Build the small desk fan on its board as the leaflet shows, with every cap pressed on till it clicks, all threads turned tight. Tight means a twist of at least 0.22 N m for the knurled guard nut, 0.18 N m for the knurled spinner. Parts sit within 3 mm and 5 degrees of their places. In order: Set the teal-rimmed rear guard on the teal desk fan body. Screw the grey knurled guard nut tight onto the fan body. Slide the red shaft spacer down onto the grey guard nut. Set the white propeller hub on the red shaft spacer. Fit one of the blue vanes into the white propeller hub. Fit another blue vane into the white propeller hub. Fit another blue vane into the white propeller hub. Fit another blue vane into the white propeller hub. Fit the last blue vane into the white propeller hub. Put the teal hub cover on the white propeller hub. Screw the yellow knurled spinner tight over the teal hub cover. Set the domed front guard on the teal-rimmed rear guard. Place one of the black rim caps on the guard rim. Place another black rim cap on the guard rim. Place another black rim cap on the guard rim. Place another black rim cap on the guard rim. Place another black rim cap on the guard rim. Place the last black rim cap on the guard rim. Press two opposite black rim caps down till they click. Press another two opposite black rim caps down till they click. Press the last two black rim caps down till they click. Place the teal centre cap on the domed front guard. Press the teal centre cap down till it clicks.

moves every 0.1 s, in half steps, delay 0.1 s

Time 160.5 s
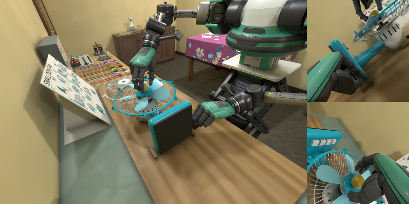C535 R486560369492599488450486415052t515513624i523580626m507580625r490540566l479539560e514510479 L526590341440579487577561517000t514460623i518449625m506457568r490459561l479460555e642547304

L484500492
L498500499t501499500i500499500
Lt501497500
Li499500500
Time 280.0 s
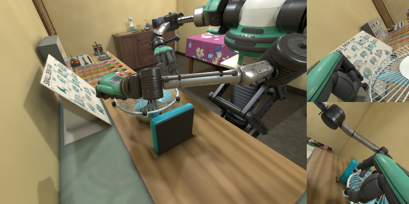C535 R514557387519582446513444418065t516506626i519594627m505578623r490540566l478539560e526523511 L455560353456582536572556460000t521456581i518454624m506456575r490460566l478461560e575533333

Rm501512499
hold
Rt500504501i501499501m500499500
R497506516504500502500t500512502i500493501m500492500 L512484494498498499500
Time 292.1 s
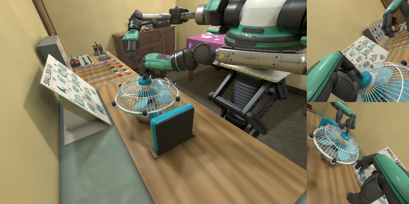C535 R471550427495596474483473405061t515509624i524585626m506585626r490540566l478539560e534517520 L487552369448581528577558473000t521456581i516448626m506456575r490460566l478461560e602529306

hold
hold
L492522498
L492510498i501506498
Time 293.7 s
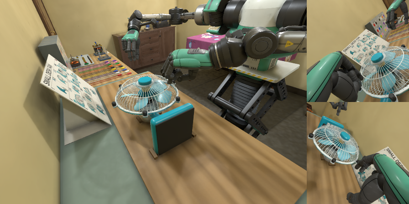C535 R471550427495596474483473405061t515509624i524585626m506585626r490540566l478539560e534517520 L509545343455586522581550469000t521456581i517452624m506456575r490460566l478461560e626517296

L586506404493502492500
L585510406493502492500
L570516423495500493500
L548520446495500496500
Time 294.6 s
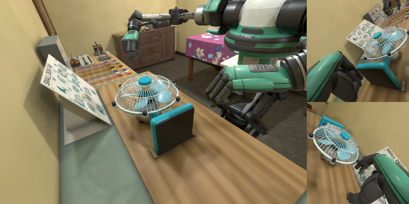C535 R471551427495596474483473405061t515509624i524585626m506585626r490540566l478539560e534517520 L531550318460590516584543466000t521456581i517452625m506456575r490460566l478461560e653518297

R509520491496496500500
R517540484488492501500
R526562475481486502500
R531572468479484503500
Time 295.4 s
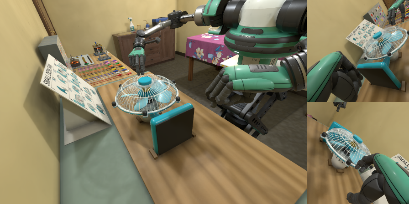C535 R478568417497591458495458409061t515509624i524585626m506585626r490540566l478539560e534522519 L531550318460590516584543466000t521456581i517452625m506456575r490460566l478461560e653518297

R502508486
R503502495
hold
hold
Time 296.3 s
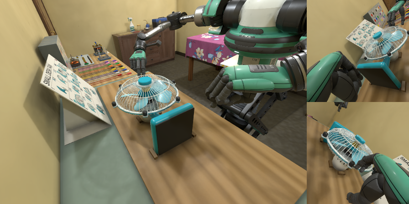C535 R479570413497591458495458410061t515509624i524585626m506585626r490540566l478539560e532523518 L531550318460590516584543466000t521456581i517452625m506456575r490460566l478461560e653518297

R511498501
R511498501
R509500500
hold
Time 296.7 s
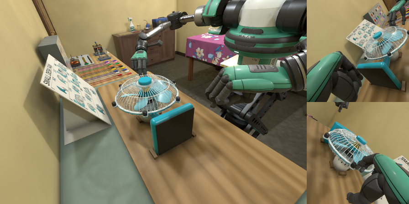C535 R480570413497591458495458410061t515509624i523585626m506585626r490540566l478539560e533523518 L531550318460590516584543466000t521456581i517452625m506456575r490460566l478461560e653518297

hold
Ri502500499
R507500499
R510500498
hold
Ri503500500
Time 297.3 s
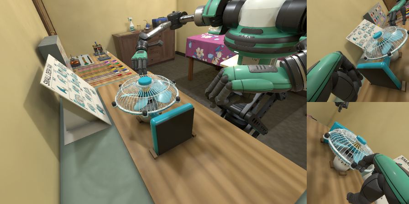C535 R481570413497591458494458410061t515509624i522585625m506585626r490540566l478539560e533523519 L530550318460590516584543466000t521456581i517452625m506456575r490460566l478461560e653518297

R509498500
Ri503500501
Ri504500501 L503500504
R508498497 L498504523
R506500496 L492508549499502502500e486496498
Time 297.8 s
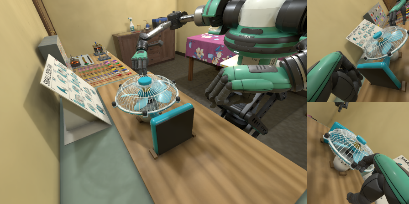C535 R481570413497591458494458410061t515509624i522585625m506585626r490540566l478539560e533522519 L530550318460590516584543466000t521456581i517452625m506456575r490460566l478461560e653518297

R504500495 L483514581501504503500e476498495
R504500497 L477520604502504505500e463502493
Ri503501500 L474528614504502506500e450508494
L470532612503502508500
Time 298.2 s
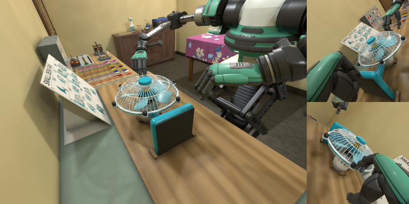C535 R480570413497591458494458410061t515509624i524584626m506585626r490540566l478539560e533523518 L527553333459590517582544465000t521456581i517452625m506456575r490460566l478461560e648518296

Ri503501500 L468542598503504508500
Ri503502500 L468548580504504506500
L475544548
L483532521501500503500
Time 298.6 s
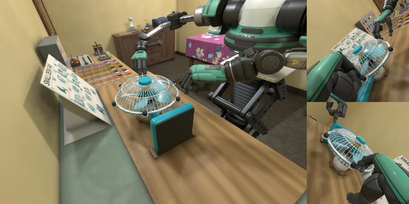C535 R480570413497591458494458410061t515509624i524584626m506585626r490540566l478539560e533523518 L521560352456587520580548464000t521456581i517452625m506456575r490460566l478461560e635523296

Ri502502499 L494516504
hold
Ri501502500
hold
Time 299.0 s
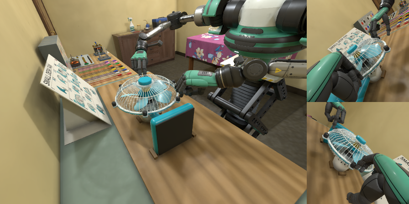C535 R480570413497591458494458410061t515509624i525584625m506585626r490540566l478539560e533523518 L518566356455587521579550464000t521456581i517452625m506456575r490460566l478461560e632527296

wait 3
L503500499
hold
Ri501502500 L503498499
hold
hold
L500500500
L495500497
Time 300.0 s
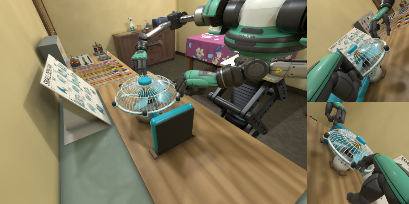C535 R480570413497591458494458410061t515509624i523585625m506585626r490540566l478539560e533523518 L518566356455587521579550464000t521456581i517452625m506456575r490460566l478461560e632527296

Ri502503500 L493502497
L492500494
L495500491
R506500496 L496498489
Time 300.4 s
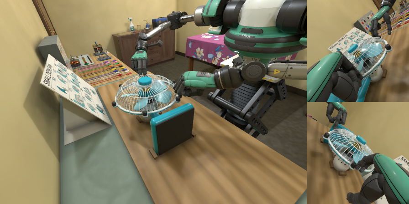C535 R480570413497591458494458410061t515509624i523585625m506585626r490540566l478539560e533523518 L516566356455587521579550464000t521456581i517452625m506456575r490460566l478461560e631526297

Ri503502500 L496498489
R506500496
L498500490
R502500496 L502500496
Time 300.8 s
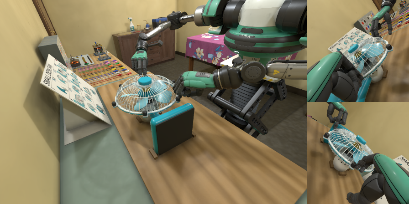C535 R480570413497591458494457410061t515509624i524586625m506585626r490540566l478539560e533523518 L516566355455587521579550463000t521456581i517453624m506456575r490460566l478461560e631526296

hold
L502500496
R504498497500500500500
hold
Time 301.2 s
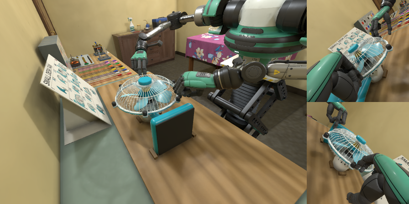C535 R480570413497591458494458410061t515509624i524585625m506585626r490540566l478539560e533523518 L516566355455587521579550464000t521456581i517453624m506456575r490460566l478461560e631526296

Ri501501500 Li500498501
R504500495
R507500495 L499498493
R511500496 L497498492
R512500497 L495500491i499499500
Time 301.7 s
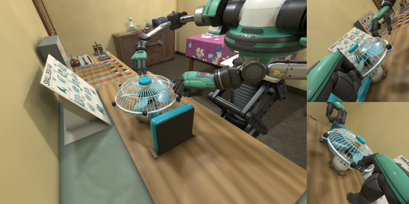C535 R480570413497591458494458410061t515509624i524584625m506585626r490540566l478539560e533523518 L516566355455587521579550464000t521456581i518452625m506456575r490460566l478461560e631526296

Li499499500
R509500495501496498500 L498500490i499499500
R509500495
Ri502502499 Li499498501
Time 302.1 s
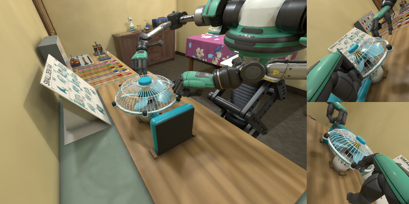C535 R481570413497591458493457410061t515509624i523585625m506585626r490540566l478539560e533523519 L516566355455587522579550463000t521456581i518454624m506456575r490460566l478461560e630526296

hold
Ri503502500 Li499499501
Li499496501
hold
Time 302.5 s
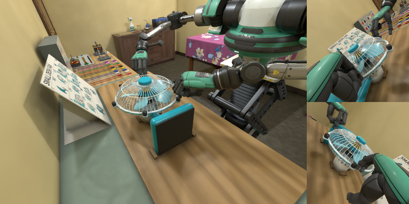C535 R481570413497591458493458410061t515509624i522585625m506585626r490540566l478539560e533523518 L516566355455587522579550463000t521456581i518454624m506456575r490460566l478461560e630526296

Ri504502500 Li499498501
R510500494 Li499497501
hold
Ri504502500
Ri505502500 L499500488
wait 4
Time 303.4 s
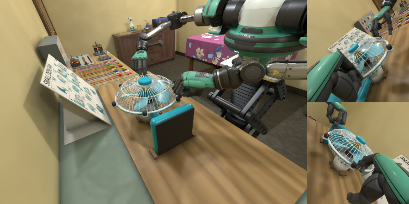C535 R481570413497591458493458410061t515509624i523585625m506585626r490540566l478539560e533523518 L516566355455587522579550463000t521456581i518454624m506456575r490460566l478461560e630526296

hold
Li499498501
R512500493 Li499499500
Li499500500
hold
Ri505502501 L499500488i499500500
Li500500499
hold
Li500501500
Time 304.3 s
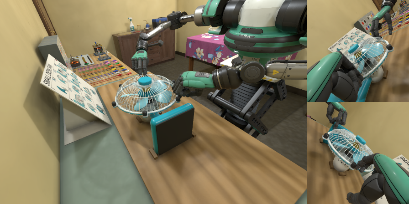C535 R481570413497590457493457410061t515509624i524585626m506585626r490540566l478539560e533523519 L515566355455587522579550463000t521456581i518455623m506456575r490460566l478461560e630526296

Li499499501
Ri505502499 Li499500500
Li500499500
R510500494 L502500492i500500499
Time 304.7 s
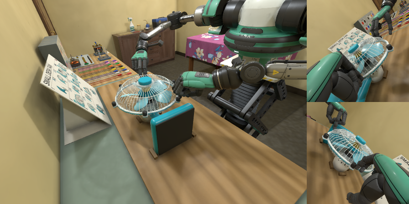C535 R481570413497590457493457410061t515509624i524584626m506585626r490540566l478539560e533523519 L515566355455587522579550463000t521456580i518456623m506456575r490460566l478461560e630526296

R505500494i505503500 L504500495i499497500
R500500496 L509500500i499496501
R495500497 L513498504i499496501
R492494503i502503500 L517492506i500498500
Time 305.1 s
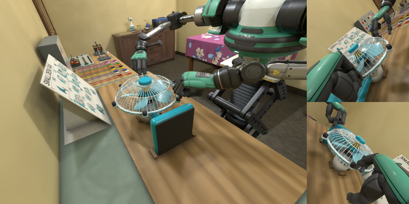C535 R480570413498591458494458410061t515509624i526584625m506585626r490540566l478539560e532523518 L516566355455587521579550464000t521457580i518455624m506456575r490460566l478461560e631526296

R492486512 L521486503
R487476523i501502500 L524474483
R481468531499502502500i498500500 L526460455499498497500
R471456542500504500500i496498500 L528452423498498495500
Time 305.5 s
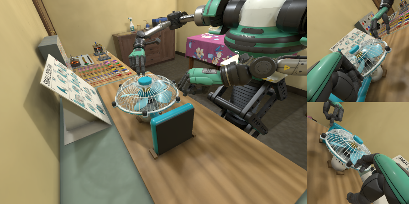C535 R477567416498591458495458410062t515509624i528587625m506585626r490540566l478539560e533522518 L521562353455587521579550464000t521456580i518455624m506456575r490460566l478461560e635525296

R463442553502506501500 L532450398496496494500
R456434563500506500500 L532450382496496494500
R455438565500506500500 L531452380497498492500
R461452559500506500500 L526468395499498493500
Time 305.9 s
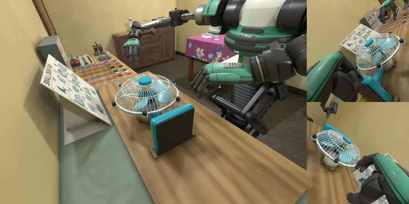C535 R469555427496591458491458410061t515509624i524585625m506585626r490540566l478539560e535519521 L527552332458589517582546465000t521456580i518455624m506456575r490460566l478461560e647518296

R469472545500506500500 L521486419498498495500
R481488526 L513498451
L505500480
hold
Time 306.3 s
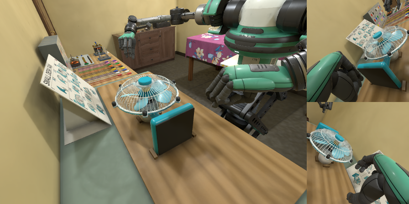C535 R464550435494591458488457410061t515509624i524585625m506585626r490540566l478539560e536517522 L531549317460590516584543466000t521456580i518455624m506456575r490460566l478461560e653517297

hold
L500500500
hold
hold
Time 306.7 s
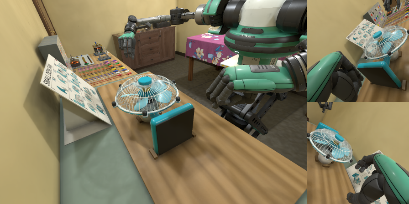C535 R464550435494591458488458410061t515509624i524585625m506585626r490540566l478539560e536518522 L531550317460590516584543466000t521456580i518455624m506456575r490460566l478461560e653517297

hold
hold
hold
hold
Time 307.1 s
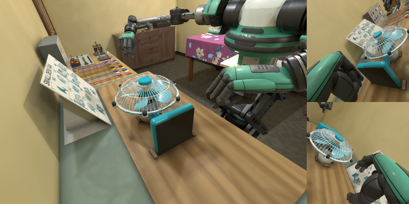C535 R464550435494591458488458410061t515509624i524585625m506585626r490540566l478539560e536518522 L531550317460590516584543466000t521456580i518455624m506456575r490460566l478461560e653517297

done
